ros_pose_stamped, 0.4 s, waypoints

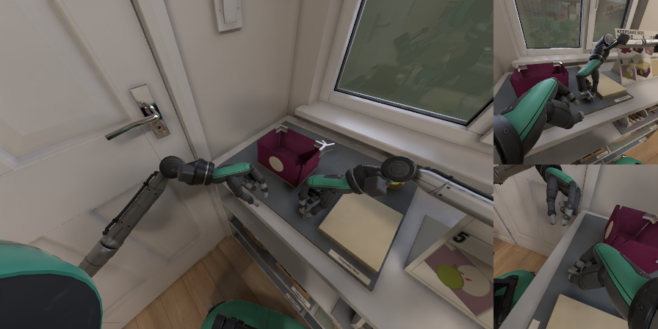R 429 -42 37, -40 22 -89, 49 87 0, 0, tips 15 38 125, 16 56 126, 6 43 74, -10 40 66, -21 39 60. L 404 81 92, -22 -67 -71, -80 54 -26, 5, tips 15 -32 125, 15 -61 125, 6 -44 74, -10 -40 66, -22 -39 60. Base. Camera 177 26 458, 65 24 -72, 28 -96 -6
right_pose: {position: {x: 0.4286, y: -0.0416, z: 0.0370}, orientation: {x: -0.246, y: -0.940, z: -0.060, w: 0.227}}
right_gripper: {position: 0.0000}
right_thumb: {thumb_x: 0.0152, thumb_y: 0.0375, thumb_z: 0.1250}
right_index: {index_x: 0.0163, index_y: 0.0561, index_z: 0.1262}
right_middle: {middle_x: 0.0064, middle_y: 0.0433, middle_z: 0.0740}
right_ring: {ring_x: -0.0098, ring_y: 0.0404, ring_z: 0.0661}
right_little: {little_x: -0.0213, little_y: 0.0394, little_z: 0.0598}
left_pose: {position: {x: 0.4043, y: 0.0812, z: 0.0919}, orientation: {x: 0.390, y: -0.838, z: 0.277, w: 0.261}}
left_gripper: {position: 0.0051}
left_thumb: {thumb_x: 0.0151, thumb_y: -0.0325, thumb_z: 0.1245}
left_index: {index_x: 0.0155, index_y: -0.0613, index_z: 0.1253}
left_middle: {middle_x: 0.0064, middle_y: -0.0438, middle_z: 0.0742}
left_ring: {ring_x: -0.0100, ring_y: -0.0398, ring_z: 0.0660}
left_little: {little_x: -0.0215, little_y: -0.0386, little_z: 0.0598}
base: {forward: 0.0000, left: 0.0000, turn_left: 0.000}

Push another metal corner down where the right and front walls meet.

right_pose: {position: {x: 0.4286, y: -0.0416, z: 0.0430}, orientation: {x: -0.258, y: -0.937, z: -0.063, w: 0.226}}
right_gripper: {position: 0.0002}
right_thumb: {thumb_x: 0.0162, thumb_y: 0.0518, thumb_z: 0.1190}
right_index: {index_x: 0.0181, index_y: 0.0417, index_z: 0.1202}
right_middle: {middle_x: 0.0064, middle_y: 0.0433, middle_z: 0.0710}
right_ring: {ring_x: -0.0098, ring_y: 0.0404, ring_z: 0.0631}
right_little: {little_x: -0.0205, little_y: 0.0395, little_z: 0.0557}
left_pose: {position: {x: 0.4035, y: 0.0809, z: 0.0920}, orientation: {x: 0.389, y: -0.839, z: 0.277, w: 0.263}}
left_gripper: {position: 0.0060}
left_thumb: {thumb_x: 0.0166, thumb_y: -0.0317, thumb_z: 0.1245}
left_index: {index_x: 0.0154, index_y: -0.0612, index_z: 0.1253}
left_middle: {middle_x: 0.0061, middle_y: -0.0439, middle_z: 0.0734}
left_little: {little_x: -0.0211, little_y: -0.0391, little_z: 0.0594}
